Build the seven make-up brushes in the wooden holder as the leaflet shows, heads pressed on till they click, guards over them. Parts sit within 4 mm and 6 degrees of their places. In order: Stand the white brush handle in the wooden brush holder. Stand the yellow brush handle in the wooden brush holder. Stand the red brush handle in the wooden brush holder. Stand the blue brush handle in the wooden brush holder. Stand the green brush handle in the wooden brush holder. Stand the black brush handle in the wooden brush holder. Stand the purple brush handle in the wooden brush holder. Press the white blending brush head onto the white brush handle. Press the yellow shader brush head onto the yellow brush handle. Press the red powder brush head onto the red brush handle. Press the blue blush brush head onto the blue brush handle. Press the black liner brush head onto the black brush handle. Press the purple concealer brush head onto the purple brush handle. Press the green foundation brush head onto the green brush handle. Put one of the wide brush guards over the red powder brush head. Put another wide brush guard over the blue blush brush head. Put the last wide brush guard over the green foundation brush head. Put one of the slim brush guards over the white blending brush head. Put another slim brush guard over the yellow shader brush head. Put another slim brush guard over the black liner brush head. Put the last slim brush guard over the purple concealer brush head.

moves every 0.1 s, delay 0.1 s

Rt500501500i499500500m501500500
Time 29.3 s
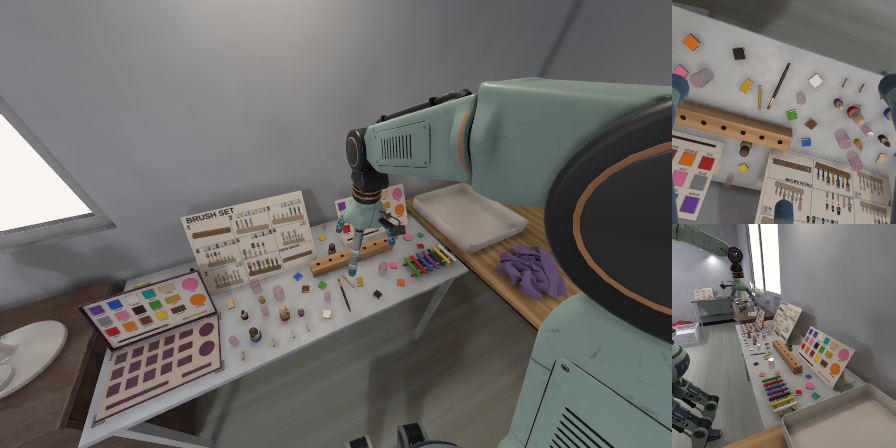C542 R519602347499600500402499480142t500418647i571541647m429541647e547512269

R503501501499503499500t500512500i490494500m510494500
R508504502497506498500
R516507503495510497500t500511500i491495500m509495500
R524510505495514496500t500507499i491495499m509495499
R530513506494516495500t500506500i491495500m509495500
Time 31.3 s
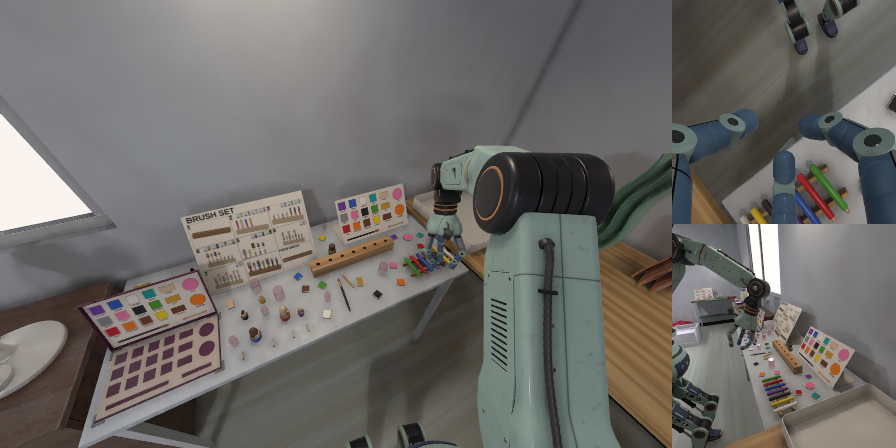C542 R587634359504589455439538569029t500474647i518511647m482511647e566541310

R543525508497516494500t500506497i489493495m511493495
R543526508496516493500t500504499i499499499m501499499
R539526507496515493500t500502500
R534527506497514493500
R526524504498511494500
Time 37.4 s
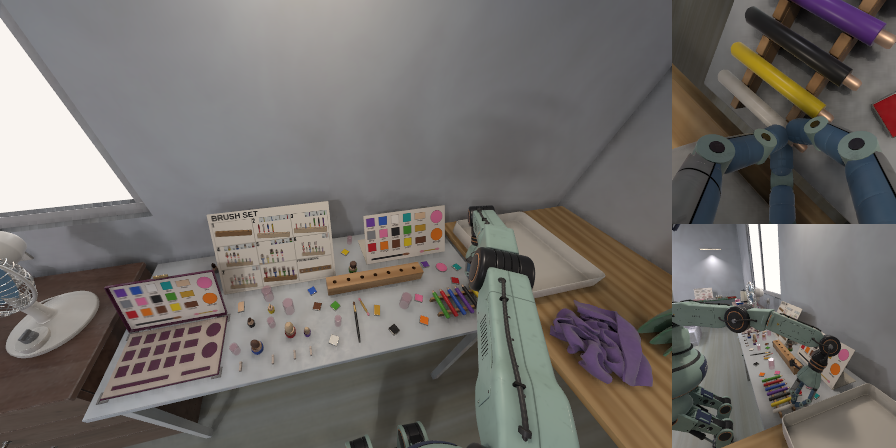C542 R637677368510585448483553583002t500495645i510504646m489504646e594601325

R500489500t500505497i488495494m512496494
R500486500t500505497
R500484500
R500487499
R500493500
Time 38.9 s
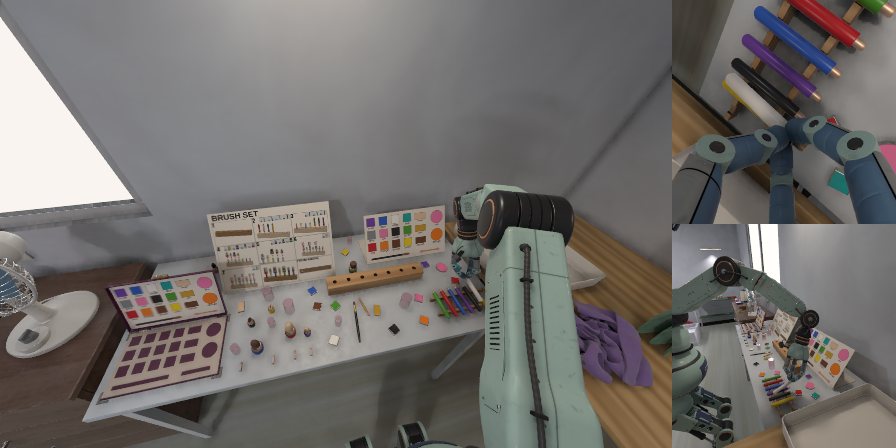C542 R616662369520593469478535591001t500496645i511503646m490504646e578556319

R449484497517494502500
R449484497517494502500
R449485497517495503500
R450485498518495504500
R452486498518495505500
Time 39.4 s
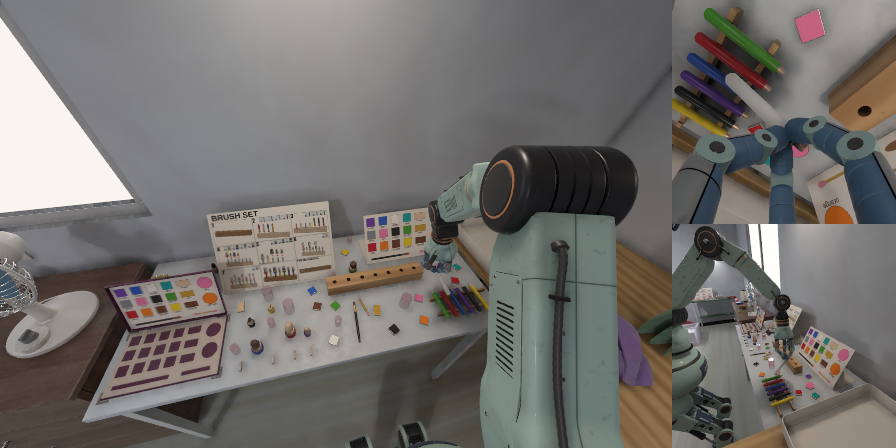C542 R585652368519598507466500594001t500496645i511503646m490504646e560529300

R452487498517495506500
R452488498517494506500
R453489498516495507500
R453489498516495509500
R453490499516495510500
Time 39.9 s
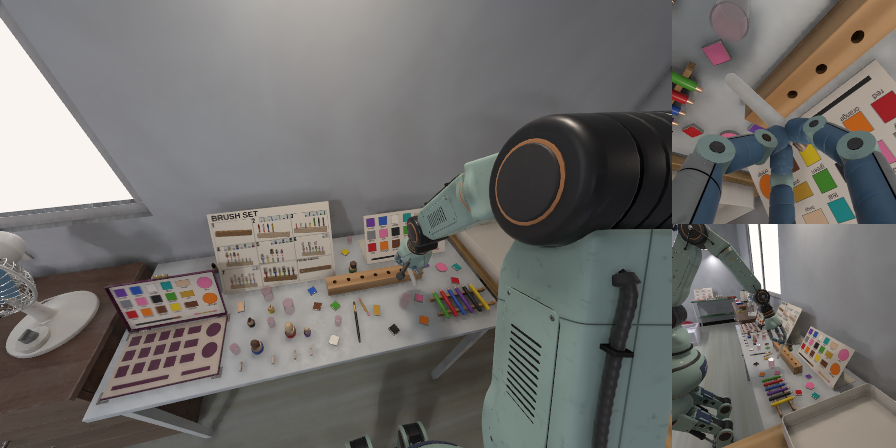C542 R559645368507592539460467585001t500496645i511503646m490504646e552520287

R453492499516495510500
R452494499515496511500
R450495498514496513500
R453498498513495513500
R456501499513495514500
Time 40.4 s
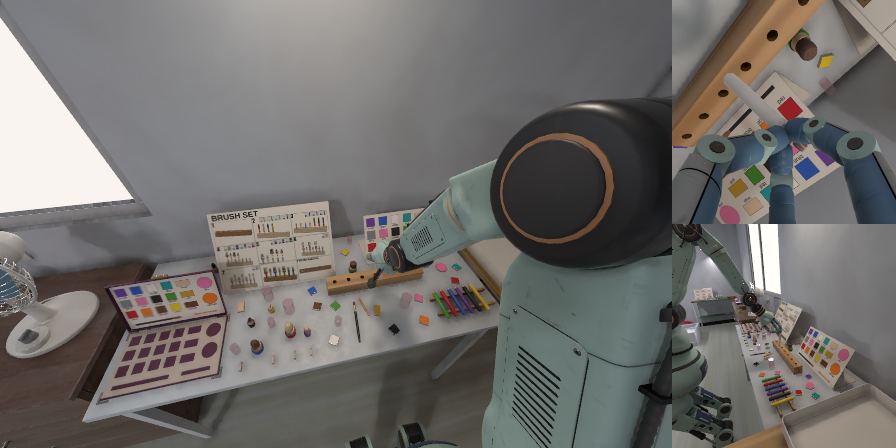C542 R535640368489578561462439570001t500496645i511503646m490504646e549518283

R460506500512497515500
R468511501509498514500
R481516501506499510500
R492518501503500506500
R498512500
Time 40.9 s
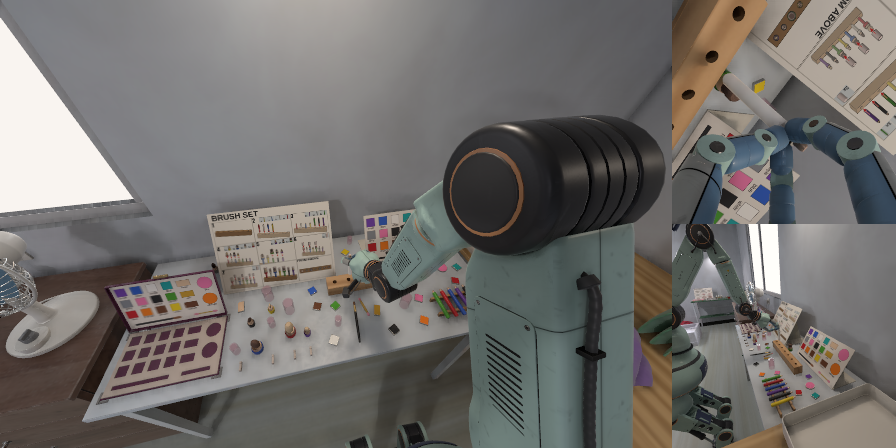C542 R516643368470560574476420555001t500496645i511503646m490504646e543524292

hold
R500501500500500501500
hold
hold
R501504499
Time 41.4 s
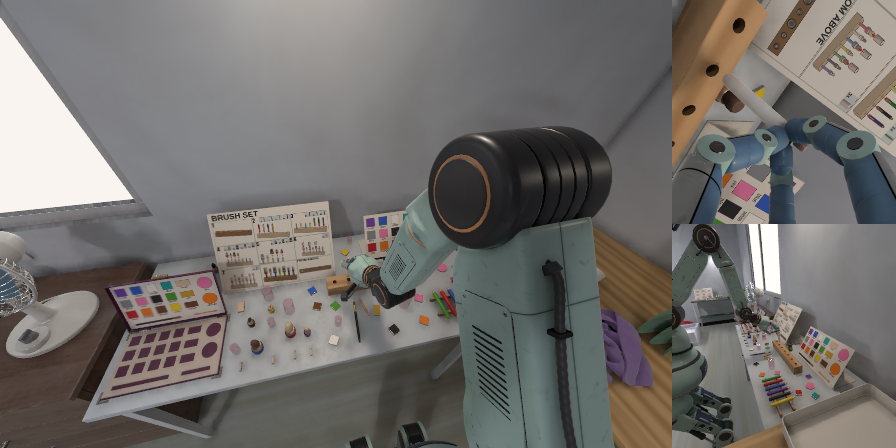C542 R516646368468559574478419555001t500496645i511503646m490504646e543527295

R503507498499500500500
R503508498
R503508499499500501500
R502507501
R501505503
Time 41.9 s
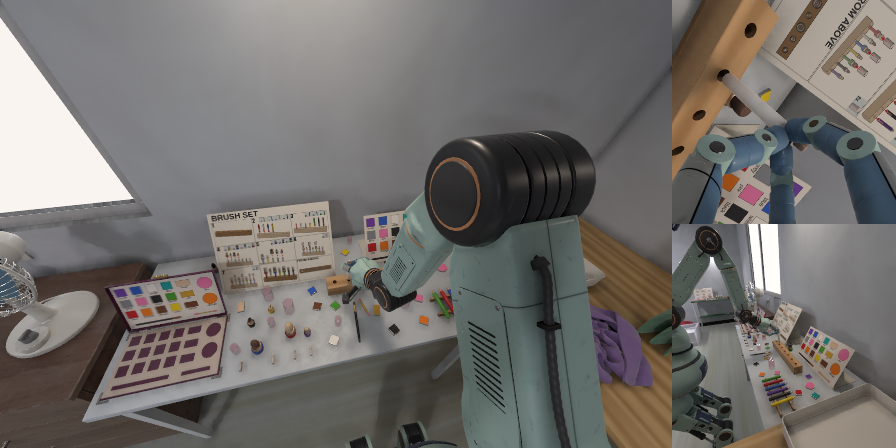C542 R517650368468560573479420556001t500496645i511503646m490504646e543529299

R500504504
R500505503
R501507501
R501509499
R500513499
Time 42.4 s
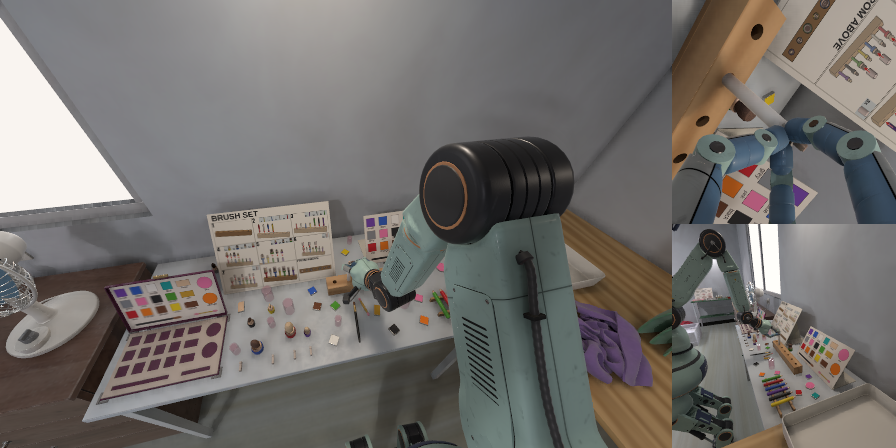C542 R517653369467560573479420556001t500496645i511503646m490504646e543531301

R499517499
R500516500
R500512500
R500506500
hold
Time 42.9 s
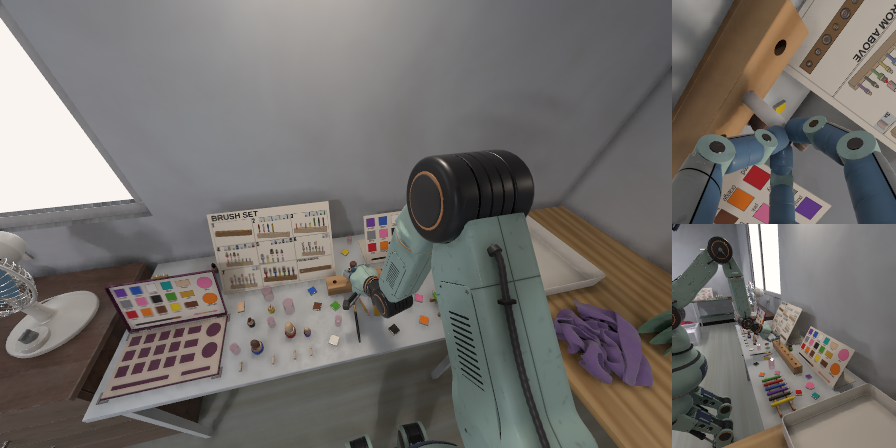C542 R517660369467560573479420556001t500496645i511503646m490504646e541537307

hold
hold
R500501500
hold
hold
hold
hold
Rm511495494
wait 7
Rt500502498i491497495m509497495
Rt500494501i498501498m502501498
Rt500489502i503504500m496504500
Rt500488502i505505500m495505500
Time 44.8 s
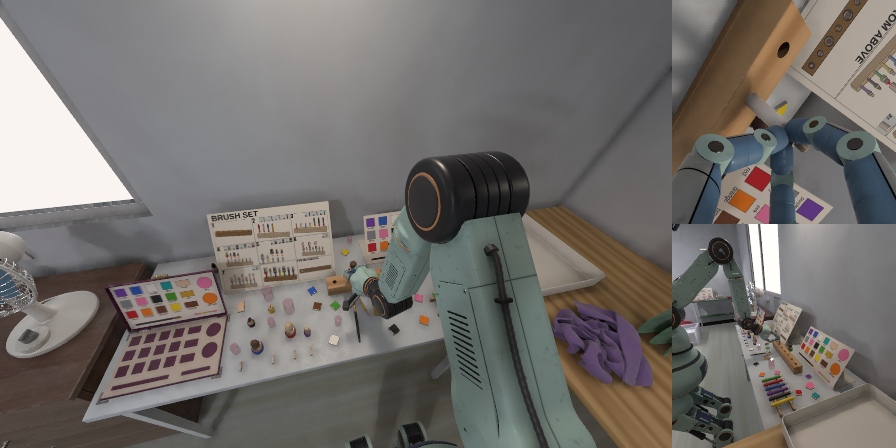C542 R517661369468560573479420556002t500495644i510504646m490504646e541538307

Ri505506501m495505501
Ri504504501m497503501
Rt500499500i501501500
hold
R503494495499500499500
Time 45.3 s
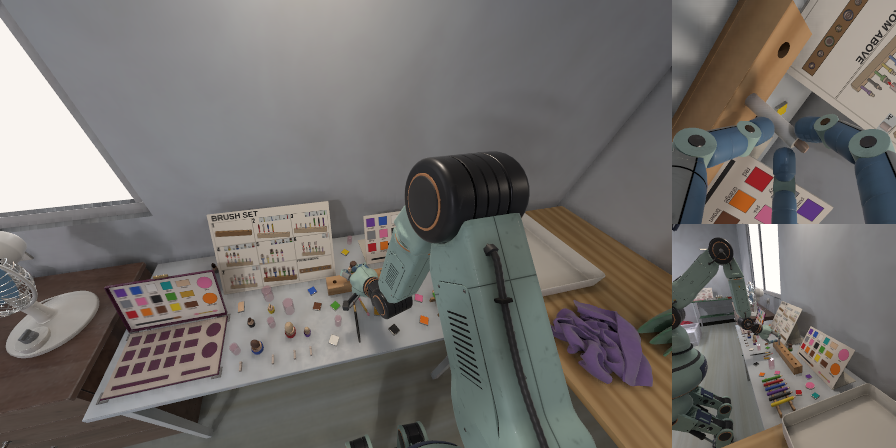C542 R517661369468560573479420556019t500483646i515509646m485509647e541538307

R507488490498500497500m500499500
R516487490494500492500
R526490494490500488500t500501500i499499500m501499500
R534493498488501486500t500503499i497498499m504498498
R538495500487502486500t500501500i499499500m501500500
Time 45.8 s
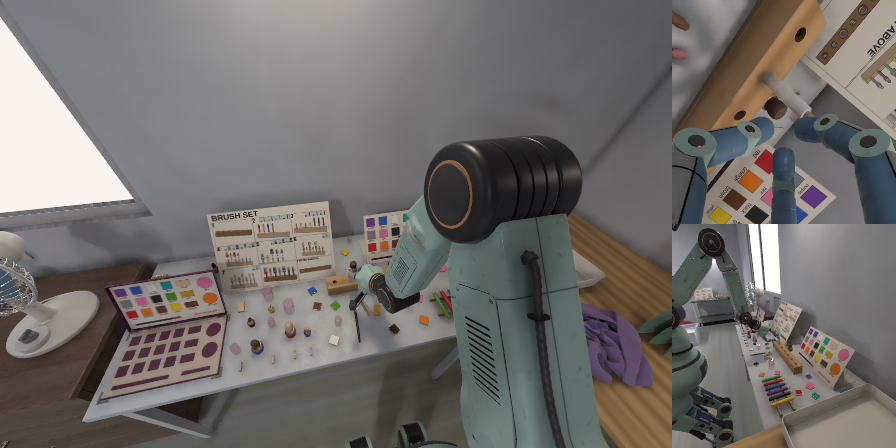C542 R526656365476571566469430564018t500483646i515508646m485508647e546527297

R542497501486503486500
R544498501486504487500
R545499501485504488500
R546500502484504489500
R548500504484505490500
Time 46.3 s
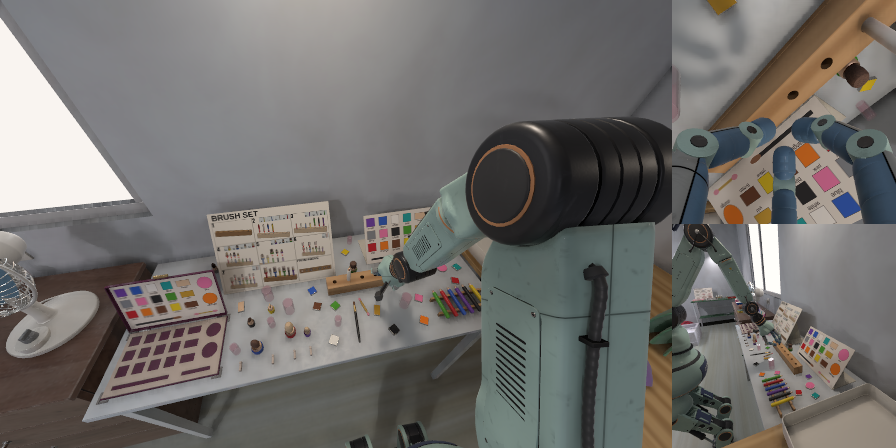C542 R549655364498589546460457581015t500484646i514508646m486508646e552524293

R550500504483505491500
R551501504482505492500
R550502504483505493500
R549503504483506494500
R548504504482506495500
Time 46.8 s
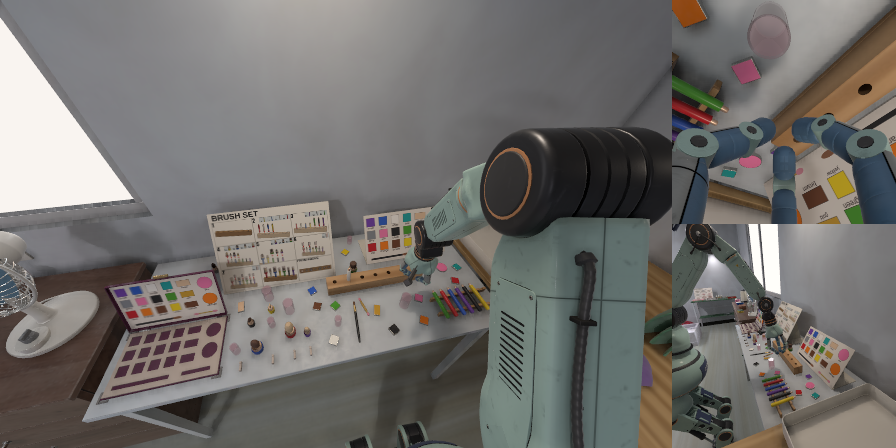C542 R574656365512597519463487592015t500484646i514508646m486508647e558528298

R548505504481506496500
R549506505481506497500
R548507505482506499500
R549508504482506500500
R550510504483506501500
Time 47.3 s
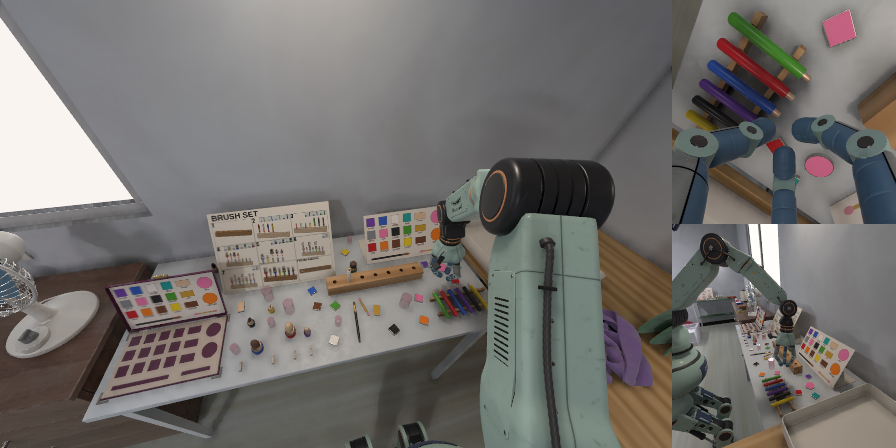C542 R603659366516597480474524594016t500484646i514508646m486508647e573547314

R549512505483506502500
R545514504483506503500
R539517503485505504500
R527519502489503504500
R513518501493501503500
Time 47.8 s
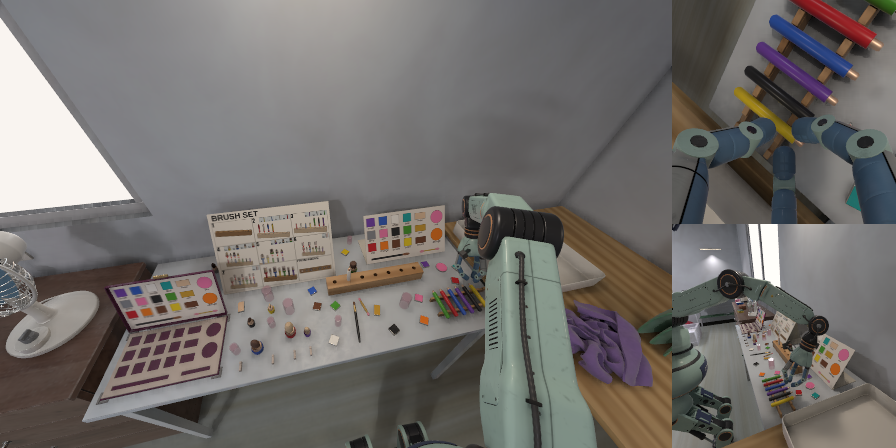C542 R626666367507587451481549585016t500484646i514508646m486508647e590581324

R503512500
R500505500499500500500
hold
hold
R503507500499500503500t500498500i502501500m498501500
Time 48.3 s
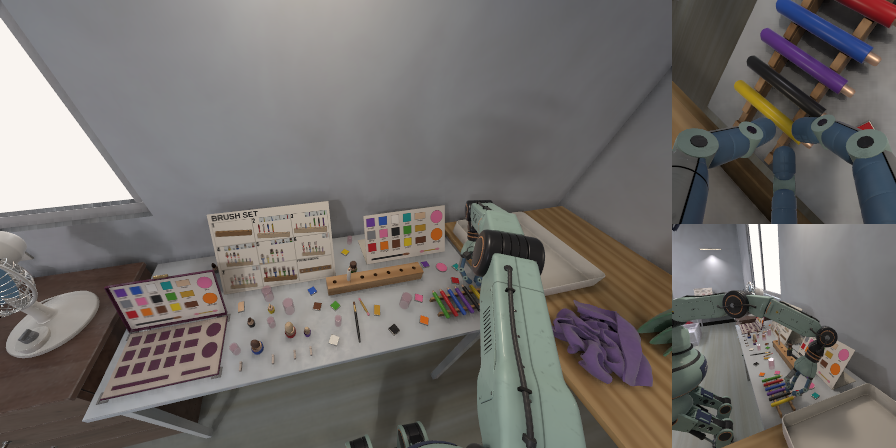C542 R628670367505585447480553583016t500484646i514508646m486508647e591588325

R506513500499499505500
R506514500499499505500
R504511500
R502510500500500502500
R500508500500500501500
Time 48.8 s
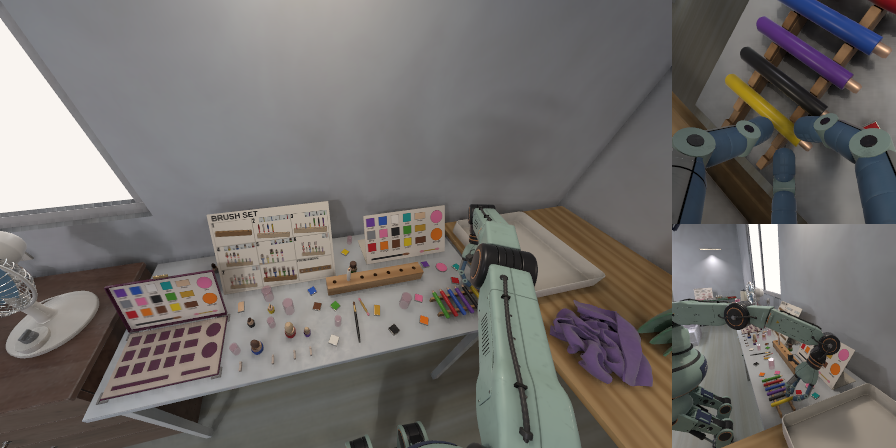C542 R630675367500584446476553582019t500482646i515509646m485509647e594599325

hold
hold
R500500500t500505500i496498500m504497500
hold
Rm504497500
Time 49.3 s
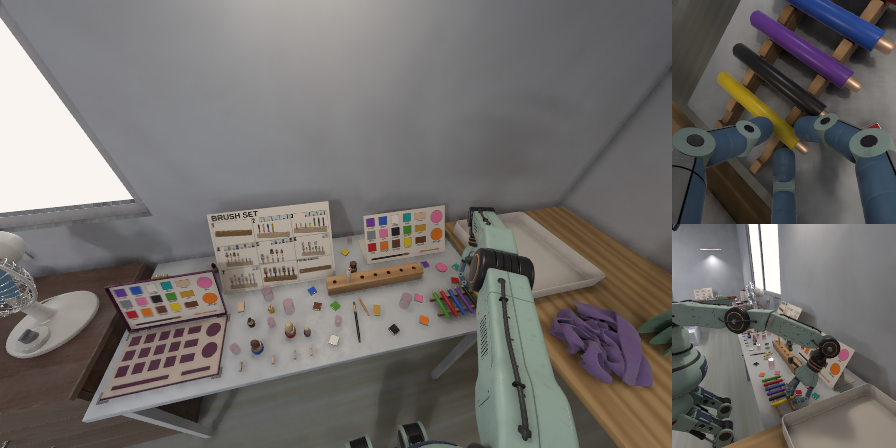C542 R630677367499584446475552582019t500483646i515508646m485509647e594602325

Rt500505500i500501500m501500500
Rt500505500i500501500
hold
Rt500501499i496498498m505497498
Rt500503497i491495496m509494495
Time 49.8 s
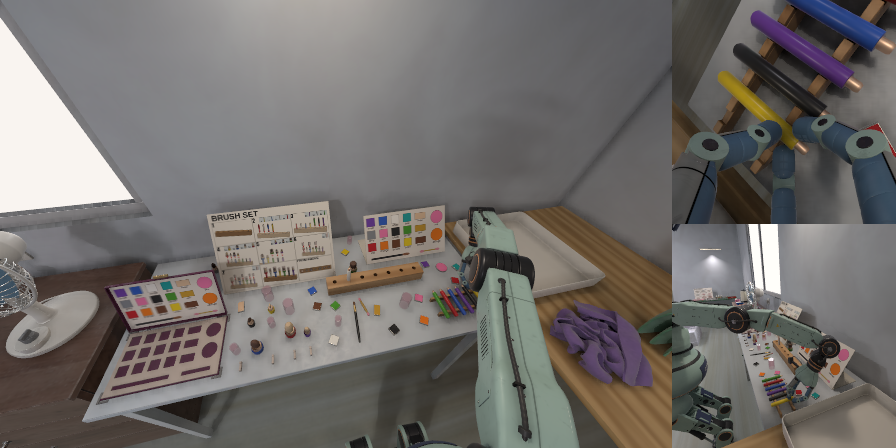C542 R630677367499584446476552582012t500490647i514508647m487508647e594602325

hold
Rt500504498m508496496
Rm507499497
R500497500m507500498
R500494500
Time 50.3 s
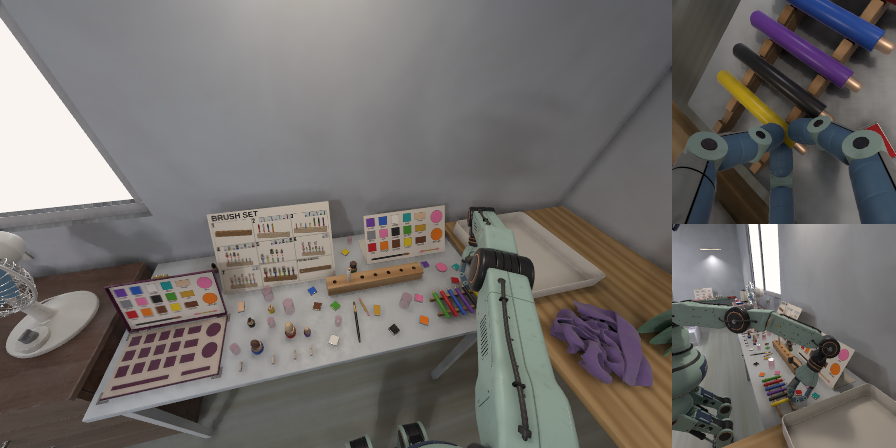C542 R630677367499584446475553581005t500492645i511505646m489504645e594602325

R500489500m507498497
R500485500t500502499i493498497m508497496
R500485500t500503499i492497496m509496495
R500487500t500503498i490497495m510496495
R500493500t500503498i490497495
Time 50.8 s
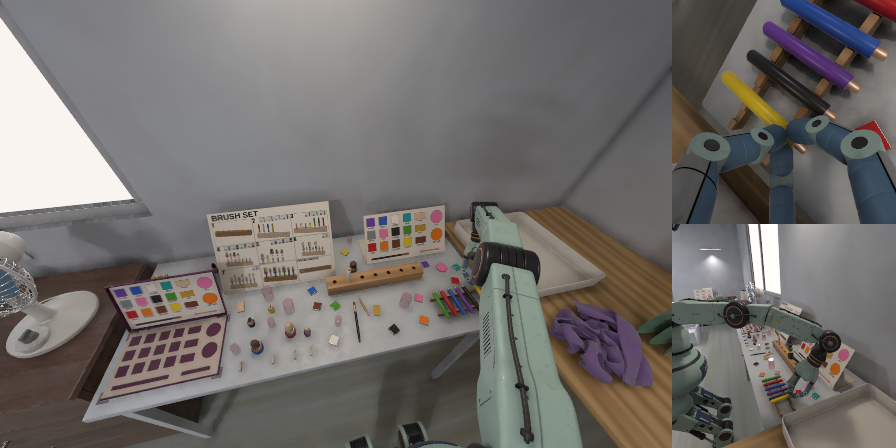C542 R630671367499584446476552582003t500494644i511504645m490504646e594596325

R500497500
hold
hold
R494498500502499496500
R486494501506497492500
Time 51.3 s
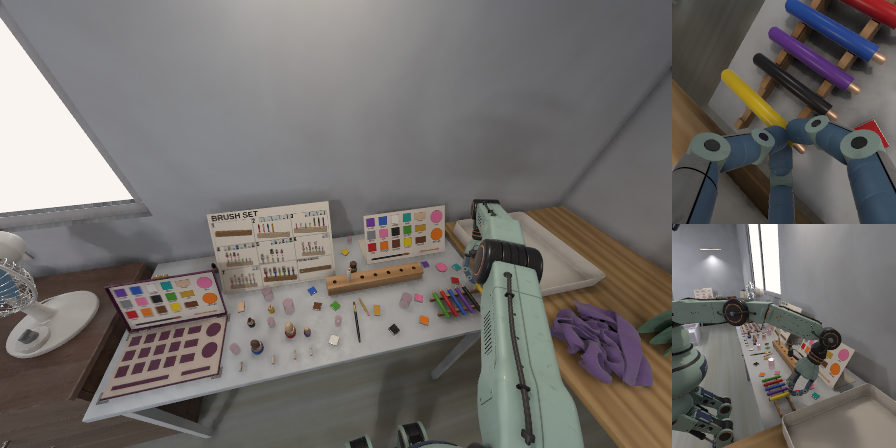C542 R630670367500584446476552582003t500495644i511504645m490503646e593591325

R475487501510494490500
R467483500512492490500
R463482500514492492500
R462483499516492494500
R463483499517492495500
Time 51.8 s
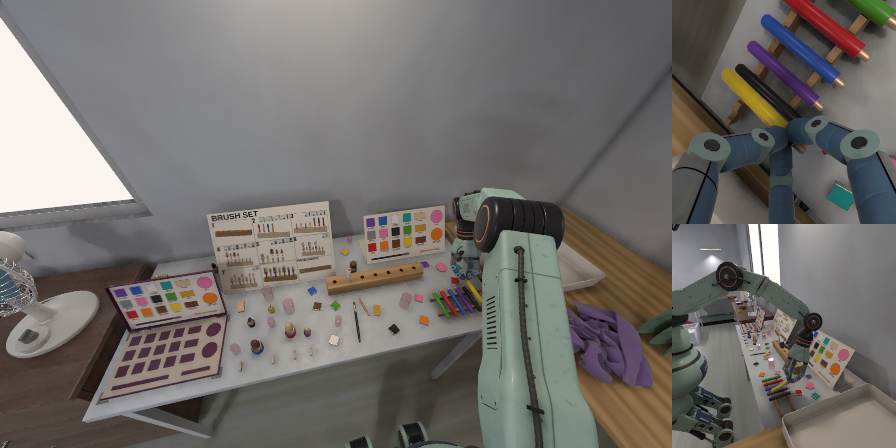C542 R617663368519591463474541588003t500494644i511504645m490503646e579561321

R464484499517492497500
R464485499517492499500
R465485500517492500500
R466486500517493501500
R467487500517494502500
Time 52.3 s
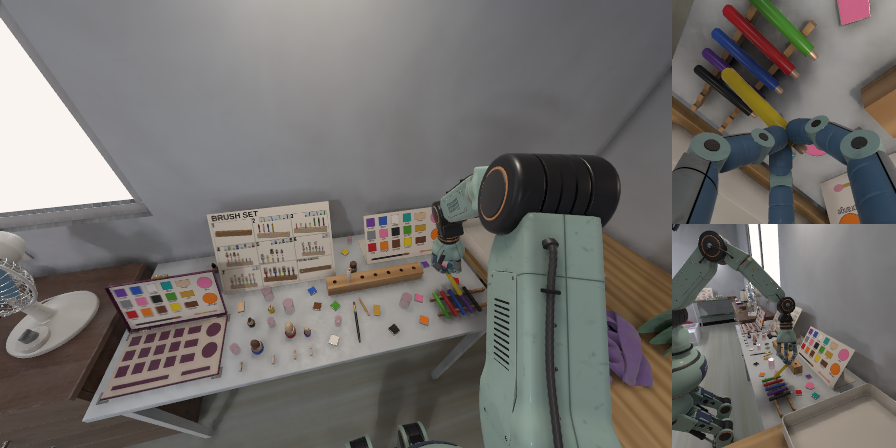C542 R597655369527596498462513592003t500494644i511504645m490503646e565536307

R466487500517494504500
R466487500517494505500
R468488500517494506500
R467489500517494507500
R468490500516494508500
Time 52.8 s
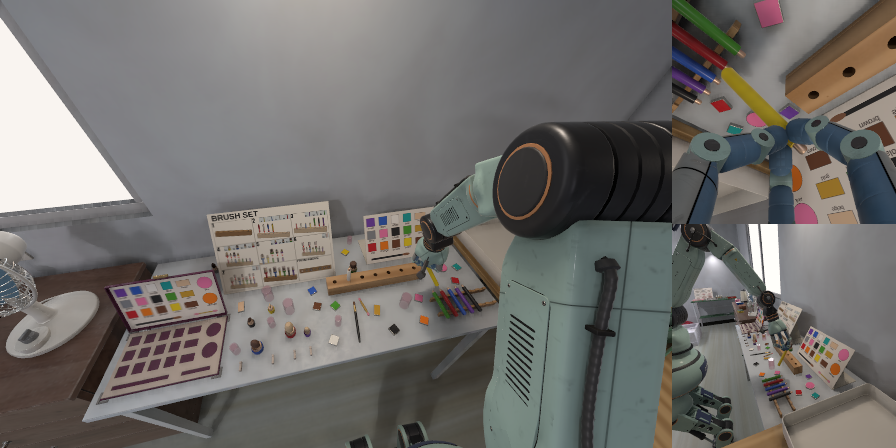C542 R577647370518592535452477585003t500494644i511504645m490503646e557522291

R468491500516495510500
R468492500515495511500
R467494500515495512500
R467496500514495513500
R470497501512495514500
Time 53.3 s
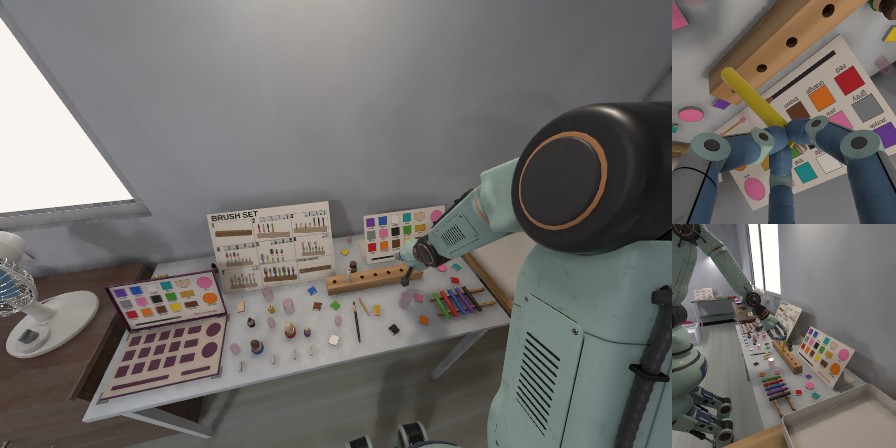C542 R560642371499581559452448570003t500494644i511504645m490503646e555519285

R471499501511496515500
R473503501511496516500
R478508501509497516500
R484512501506498515500
R491516501504499512500
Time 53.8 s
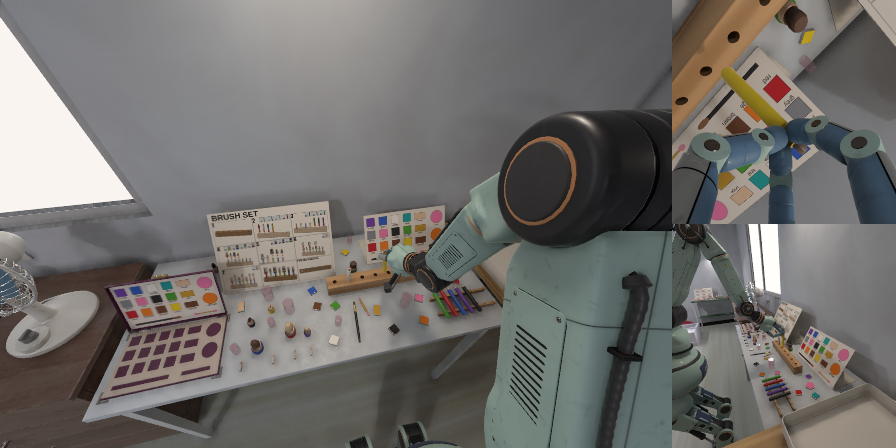C542 R544642372474562574467422553003t500494644i511504645m490503646e556524293

R497516500502500507500
R500510500501500503500
hold
hold
hold
